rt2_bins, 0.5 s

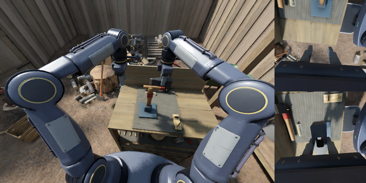R 496 -93 316, 0 0 -100, -100 -2 0, 36. L 471 140 321, 0 1 -100, -100 -3 0, 45. Base. Camera 54 9 664, 70 8 -71, 11 -99 0

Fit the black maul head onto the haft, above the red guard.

0 117 178 122 128 128 129 255 128 129 128 128 128 128 150 128 128 128
